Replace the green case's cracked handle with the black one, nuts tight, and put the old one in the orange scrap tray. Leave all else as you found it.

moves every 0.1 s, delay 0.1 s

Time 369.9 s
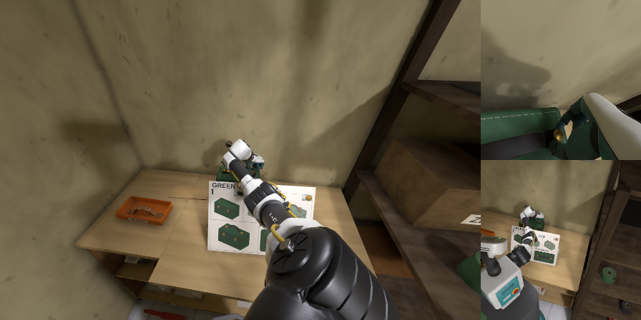C537 R514650433501600500567499574011t514529624i515564625m507545563r490542556l478541551e519599335 E446537

R500497498500452501500t500499500m500499507r500499505l501499506
R499497498500447501500l501499504
R499497498500449501500m499500503r500500502l501499504
R499497498500453501500m499500502r500500502
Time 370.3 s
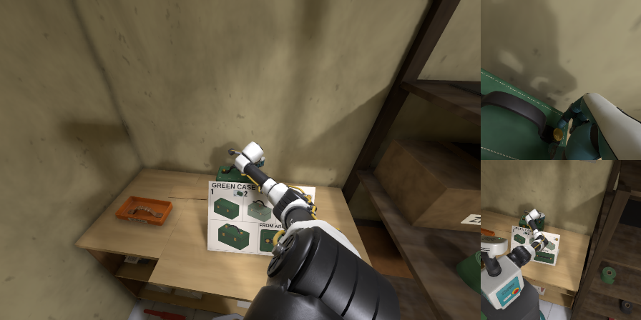C537 R514651433501600500514500599015t515526624i515567625m507544571r490540562l478539557e540600332 E446537

R500497498500459501500m500500502r500500502
R500498499500464500500m500500502r500500502l500500501
R500498499500467500500m500500502r500500502
R499498499500469501500
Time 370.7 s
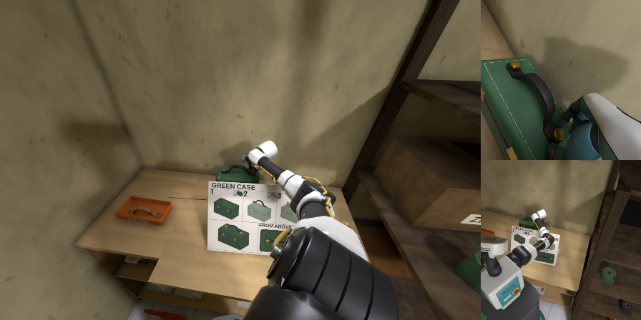C537 R514651433501600500459500591015t515526624i515568625m506544573r490540564l479539559e548593334 E446537

R500497498500478501500
hold
hold
hold
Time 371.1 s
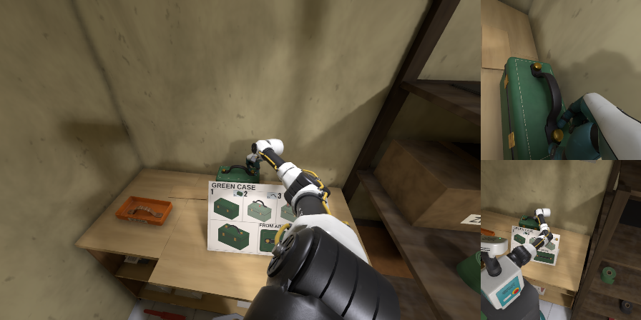C537 R514651433500600500433500575015t515526624i515568625m506544574r490540566l478539560e545589337 E446537

Rt500504500i500497500
Rt500506500i500494500
Rt500504499i500497499m500500499r500500499l500500499
R500498498500501500500t500503500i500498500m500500501r500500501l501500500
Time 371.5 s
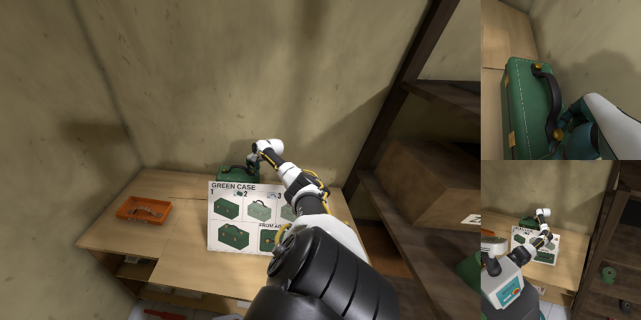C537 R514651433500600500434500575009t515530624i515564625m506544574r490540566l478539560e545589337 E446537

Rt500503500i500497500
R500497497500503500500t500502501i500498501m500500501r500500501
R500497497500513500500t500500501i500497500
R500498497500524499500t500503499m500500499r500500499
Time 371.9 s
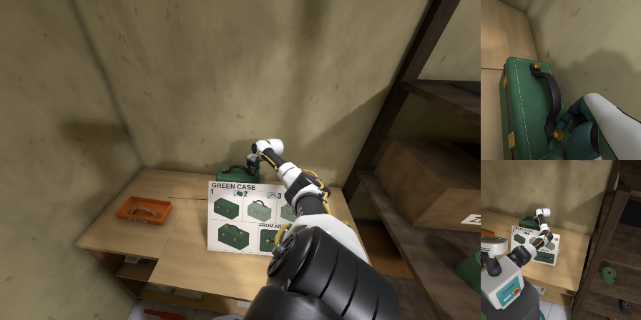C537 R514650433500600500436500577007t515531624i515563626m506544575r490540566l479539560e545590337 E446537

R499498498501531500500t501508497i501492497m500500497r500500497l500500498
R499498498501534500500t502513495i502487495l500500497
R500498498501538500500t502512496m500500497r500500497
R499498498500542500500t502513496i502487496m500500497r500500497l501500497
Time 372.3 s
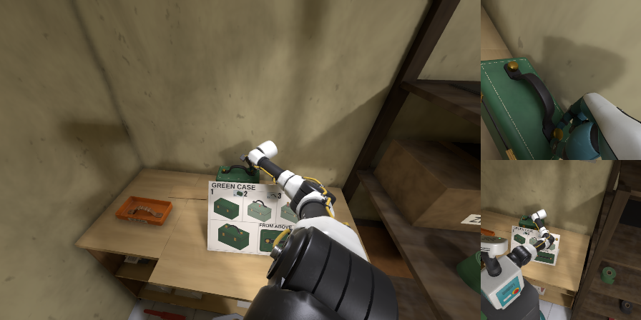C537 R514651433500600500472500596005t515533624i516562625m506544572r490540564l479539557e549594333 E446537

R500497499500547500500t501512497m500500497r500500497
R500497499500553500500m500500497r500500497l501501498
R500497499501553500500m500500497r500500497l500500498
R500498498501545499500
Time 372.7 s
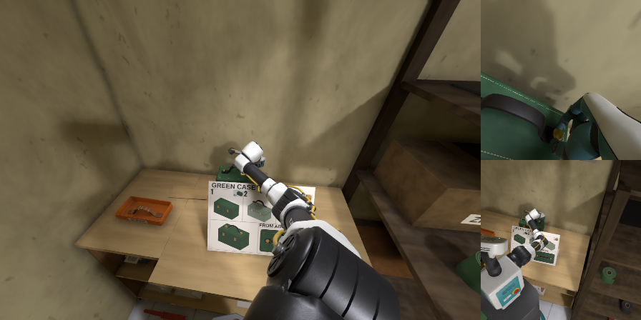C537 R514651433499600500536500593005t515532624i516561625m506544569r490540561l479540555e536601332 E446537

R500498498500536499500m500500497r500501497l500500498
R501497498500533499500
R500497498500524499500t502513496i501490497m500500497l500501498
Rt503512496i501491497r500501499
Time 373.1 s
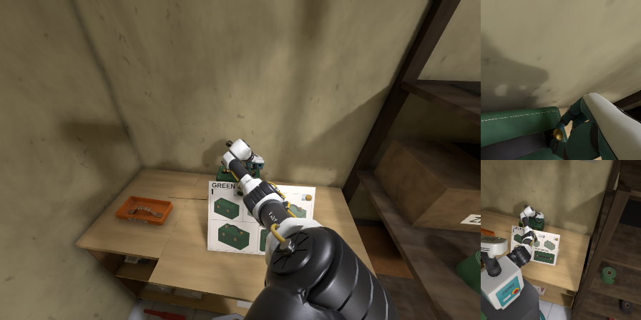C537 R514651433500600500576500565005t514532624i516561625m507544565r490540558l479540552e516597336 E446537

Rt502507498i500495499m500501498l500501499
Rt503505499i501496499r499502500l500501500
Rm500500501
Rt501504499i500497499m500500501r500501500
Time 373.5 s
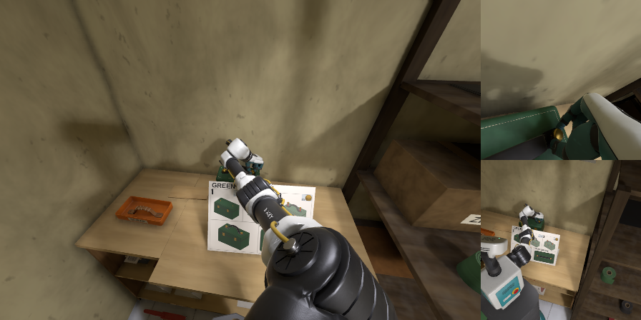C537 R514651433501600500579499561007t515532624i516562625m507545563r490542557l478541551e511594337 E446537

Rt500501500i500499500r501499500
R500498498500496500500t499499500i499502500m500500499l500499500
R501498498500486500500t500497500i500504500
R501498497500475500500t500496500
R502497497500469500500
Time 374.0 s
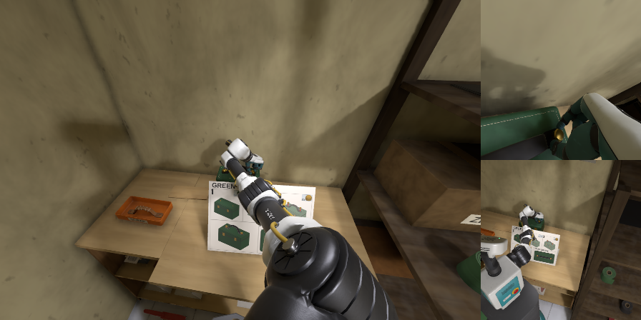C537 R514651433501600500575499566009t514530624i515564625m507544563r491541557l478540552e514596336 E446537

R501497497500463501500m500500502r500499502l501500502
R500498498500453501500t501499500i500501500m500500506r499500504l501499503
R499498497500446501500m500498507r499499503
R499497498500448500500m500499507r499500506l500499505
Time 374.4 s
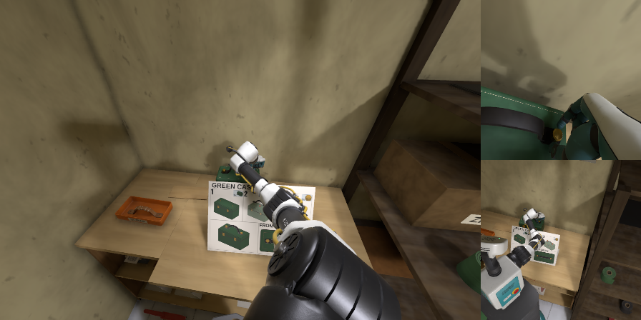C537 R514651433501600500535500594013t514527624i515566625m507544565r491540559l479540553e533601332 E446537

R500497498500453501500m499500505
R500497499500458501500r500500504
R500497499500463501500m500500502r500500502l500500502
R500497499500467500500m500500502
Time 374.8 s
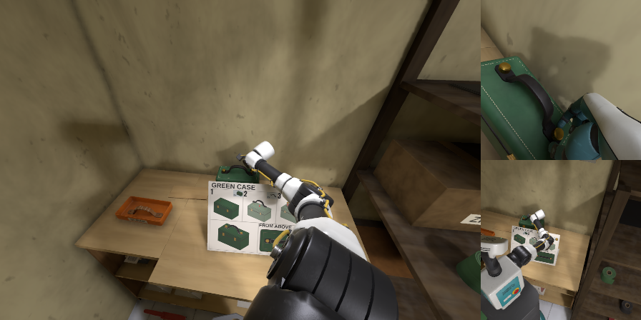C537 R513651432501600500471500596013t515527624i515567625m506543573r490540565l478539558e548594333 E446537

R500498498500469500500r500500501
R500497498500477501500
hold
R499497498500497500500
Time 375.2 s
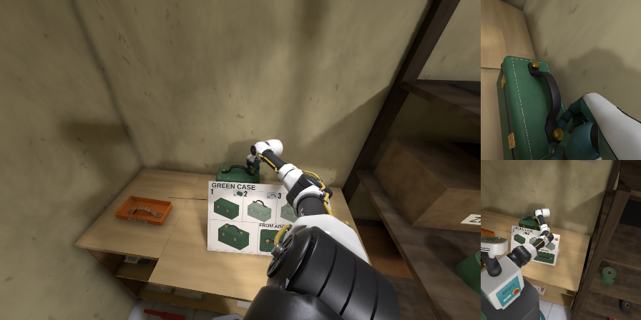C537 R514651433501600500435500576013t515527624i515567625m506543574r490540566l478539559e546590337 E446537

R500498497
hold
hold
Rt500505500i500491500
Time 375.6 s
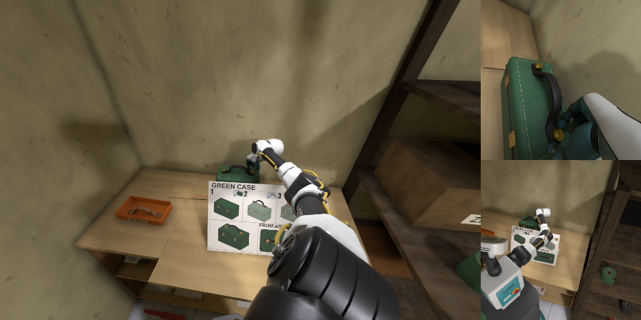C537 R514651433500600500433500574013t515527624i515567625m506543574r490540566l478539559e545589337 E446537

R500498498500501500500i500490500
Ri500495500
Rt500504500i500500499
Rt500503499i501494498
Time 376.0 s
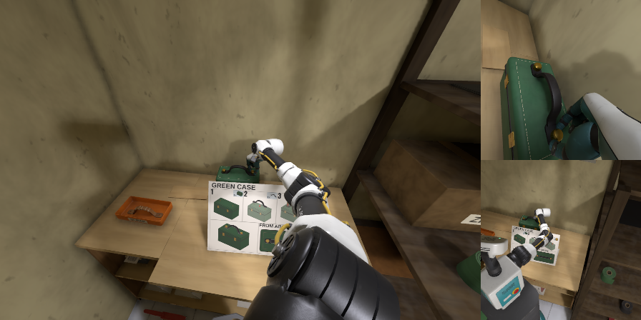C537 R514650433500600500434500575007t515531624i515562626m506543574r490540566l478539559e545590337 E446537

R500498497500503500500t501508498i502488497m500500497r500500498l501501499
R500498498500513500500t502512496i503483495r500500497l501501497
R500498498500524500500t502513496i503483495m500500497
R500498497501531500500m500500497r500500497
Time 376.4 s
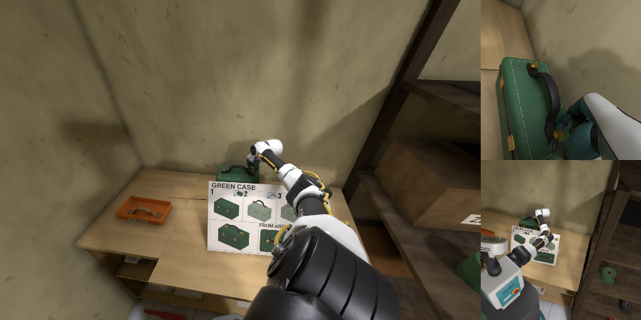C537 R514651433500600500442500582005t515532624i516560626m506543572r490540564l479540557e546590336 E446537

R500498497501534500500i502485495m500500497r500500497l501500498
R500498497501538500500m500500497l500500498
R500498498500541500500m500500497r500500497l500500498
R500498498500547500500m500500497l500500498
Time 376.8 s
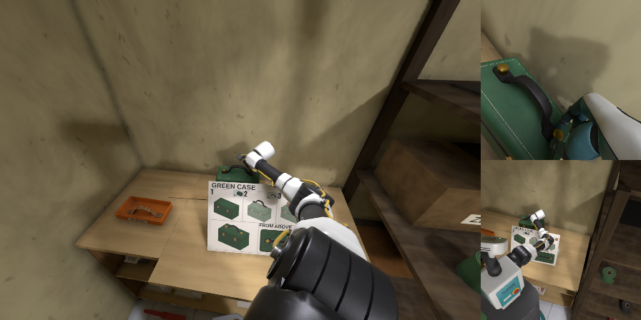C537 R514651433500600501485499599005t515532624i517561626m506544569r490540561l479540555e548595332 E446537

R500498498500554500500m500500497r500501497l500501498
R500498498500553499500
R499498498500545499500m500500497r500501498l500501498
R499498498500536499500
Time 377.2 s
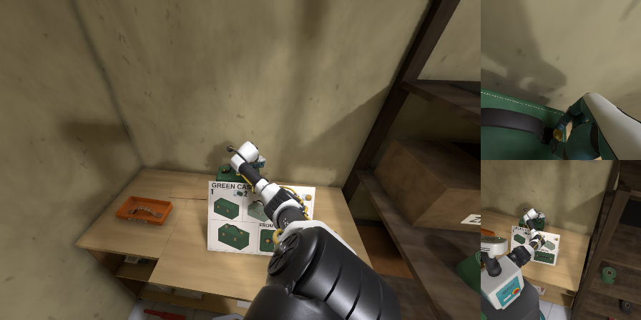C537 R514651433500600501550500587005t516531624i517560626m506544565r490541558l478541553e531601333 E446537

R500498498500532500500
R500498497500524500500t502514496m500501499r500501499l500501499
hold
R500498497500504499500
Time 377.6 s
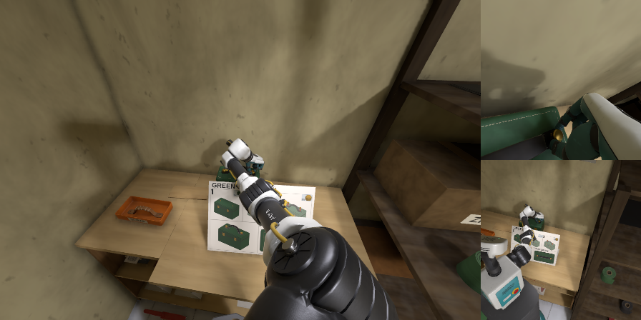C537 R514651433500600501579500562006t514531624i517559626m506544563r490541557l478542551e513595337 E446537

Rt503514496i501486495r499501499
hold
hold
Rt502510497i501490497
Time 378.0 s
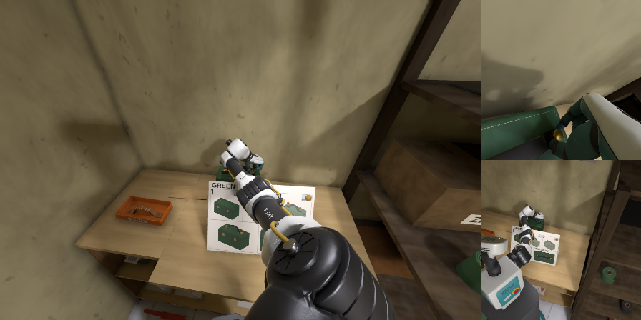C537 R514651433501600501580499561006t515531624i516559626m506545563r490542556l478542551e510594337 E446537

R500497497500497500500t501503499i501497499
R500498498500487500500t500499500i500501500
R500498498500476500500t500496500i500503500
R501498497500470500500t500494500i500506500m500500501r500500501
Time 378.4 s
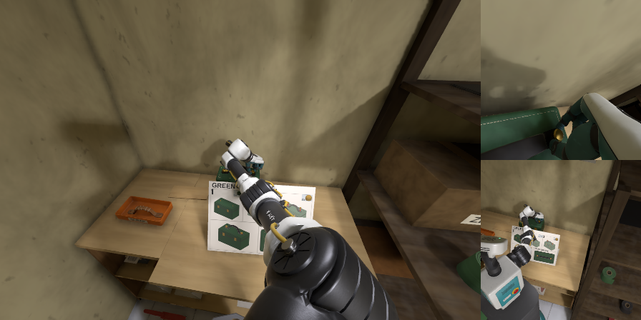C537 R514651433501600501573499568008t515530624i516562626m506545563r489542556l478542551e513596336 E446537

R501497497500465500500t500494500i500507499m500500502r500499502l500499501
R500497498499455501500t500498500m500499507r501498506l501498505
R500497498499447501500i500502500m500499505r500499504l501497505
R500497498500447501500i499500500m500500506l501498506
